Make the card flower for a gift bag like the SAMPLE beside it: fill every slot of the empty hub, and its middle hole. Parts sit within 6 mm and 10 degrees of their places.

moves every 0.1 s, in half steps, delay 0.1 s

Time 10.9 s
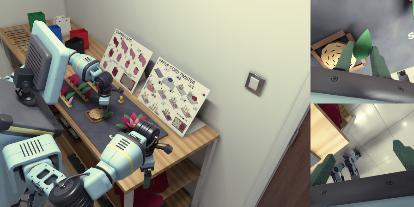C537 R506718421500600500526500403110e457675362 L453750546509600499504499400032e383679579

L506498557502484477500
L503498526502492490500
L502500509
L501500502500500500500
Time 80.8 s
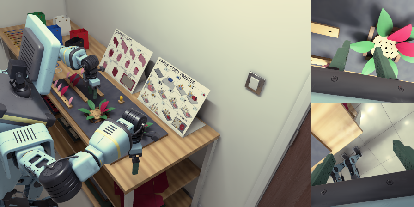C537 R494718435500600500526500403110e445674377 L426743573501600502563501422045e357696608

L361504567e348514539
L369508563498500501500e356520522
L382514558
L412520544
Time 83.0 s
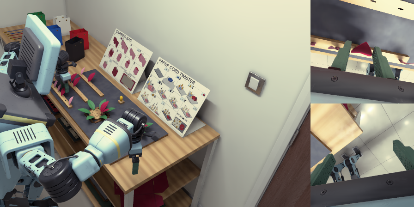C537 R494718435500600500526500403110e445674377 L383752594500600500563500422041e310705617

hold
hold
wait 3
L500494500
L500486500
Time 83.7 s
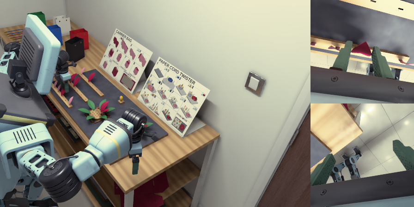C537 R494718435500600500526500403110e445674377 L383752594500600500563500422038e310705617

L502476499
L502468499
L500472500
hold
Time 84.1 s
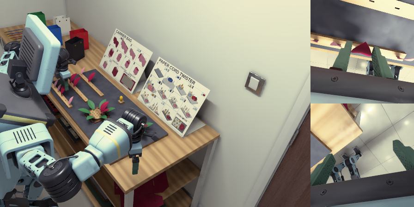C537 R494718435500600500526500403110e445674377 L384747594500600500563500422038e310704617

hold
L500500500
hold
L507490496500494500500
L522472489500486500500e524480501
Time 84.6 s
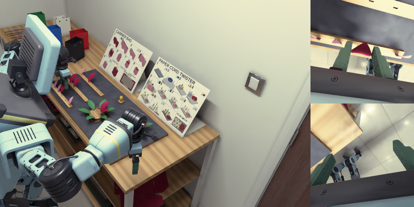C537 R494718435500600500526500403110e445674377 L384745594500600500563500422038e311703617

L549462475500472500500e555468501
L581464460500454500500e596464497
L606474447501438502500e620462489
L621488440501430502500e638464476
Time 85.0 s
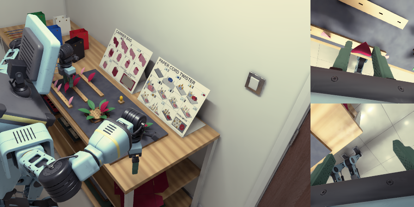C537 R494717435500600500526500403110e445674377 L394739589500600500578500437038e323697617

L629498436503426500500
L629506436503426500500
L615520442500432500500
L593536453500444500500
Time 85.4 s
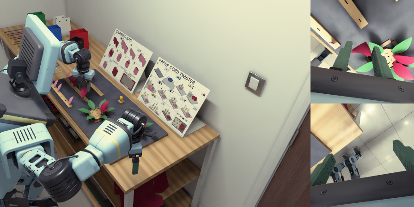C537 R494718435500600500526500403110e445674377 L420738576497600502599503485038e353691609

L561542471502462499500
L533536486502482499500e529510484
L512524496500494497500e509504495
L502510499499498498500
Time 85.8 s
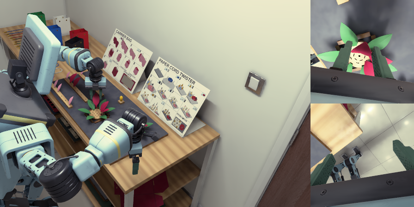C537 R494718435500600500526500403110e445674377 L435745568497600502599503515038e367693602

L500502500
hold
hold
L498500501
L499502498
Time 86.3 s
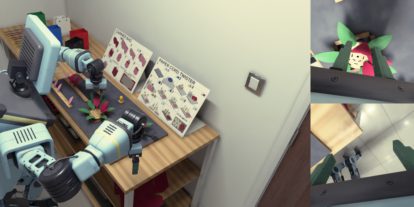C537 R494718435500600500526500403110e445674377 L435747568497600501599503516038e367693602

L501508494
L502512493
L502512496
L500508500
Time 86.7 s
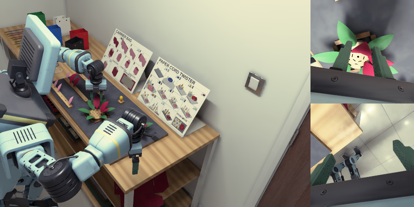C537 R494718435500600500526500403110e445674377 L435748567497600501599503516038e367694602

L498506501
L498506501
L500506500
L501506502
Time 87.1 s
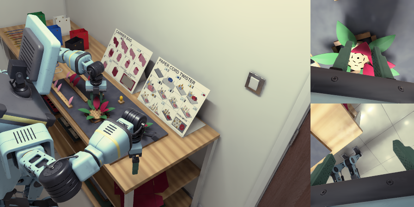C537 R494718435500600500526500403110e445674377 L435750567497600501599503516038e367695602

L500506500
L500506500
hold
hold
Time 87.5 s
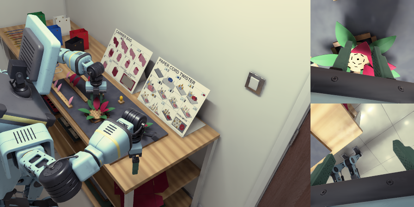C537 R494718435500600500526500403110e445674377 L435751567497600501599503516038e368695602

hold
L500502500
L500504500
L500506500
L500504500500500500504
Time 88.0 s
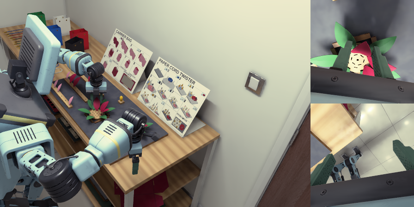C537 R494718435500600500526500403110e445674377 L435752568497600501599502515038e368696602

hold
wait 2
L500498500
L500482500
L498464501
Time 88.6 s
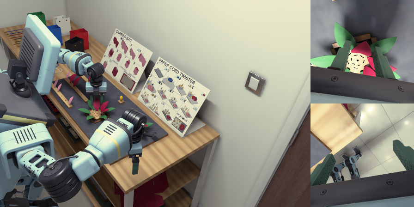C537 R494718435500600500526500403110e445674377 L435752568497600501599503516042e368696603

L489456512500508500500
L477458529500518500500
L456476559500532500500
L437492587499548498500e416506546
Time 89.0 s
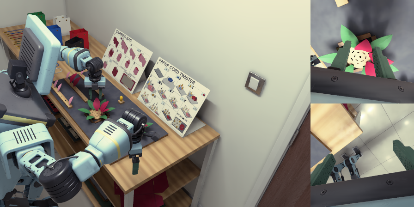C537 R494718435500600500526500403110e445674377 L433744570497600501600502509042e364693604

L424500606499558498500e396512549
L415500614499564498500e390516543
L413500618500566500500
L414502616500566500500
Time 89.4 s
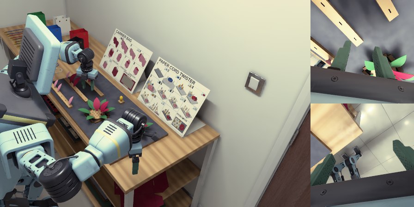C537 R494718435500600500526500403110e445674377 L417743592499600501595501469042e344695613

L420510607500564500500
L426516596500556500500
L447518571500542500500
L469516544500526500500
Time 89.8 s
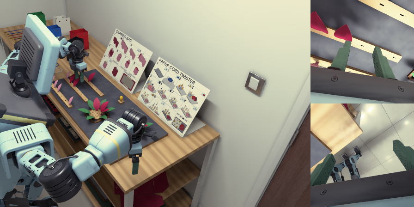C537 R494718435500600500526500403110e445674377 L400744615500600500572500431042e323701617

L487510519500512500500
L497504505
hold
hold
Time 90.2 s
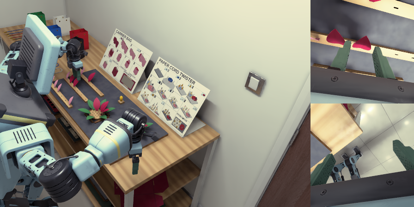C537 R494718435500600500526500403110e445674377 L396747621501600500563499423042e318703617

hold
L502510499e502496499
L502518499
L500522500
L500522500
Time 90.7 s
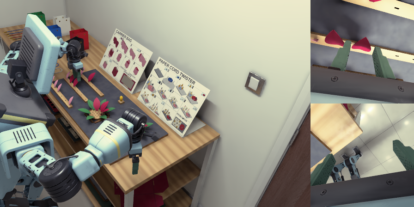C537 R494718435500600500526500403110e445674377 L396749620500600500563500423042e318703617

L500516500
L500510500
hold
hold
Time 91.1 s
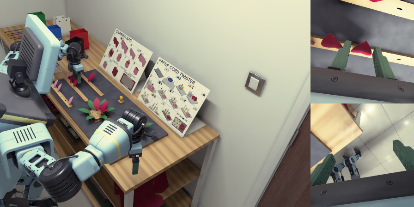C537 R494718435500600500526500403110e445674377 L396752620500600500563500423042e318704618

hold
L500500500500500500504
hold
L500500503500500500495
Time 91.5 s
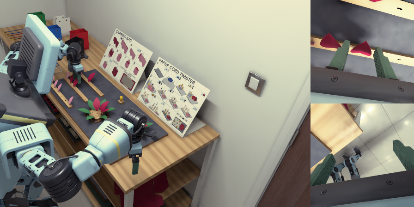C537 R494718435500600500526500403110e445674377 L396752620500600500563500423046e318704618

hold
L500500500
hold
hold
hold
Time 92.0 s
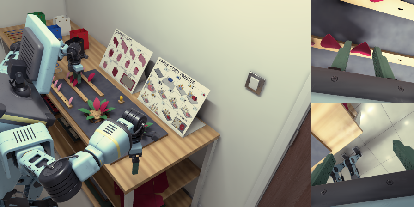C537 R494718435500600500526500403110e445674377 L396752621500600500563500423041e318704618

L500500500500500500497
L500500500500500500497
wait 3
L500498500
L500494500
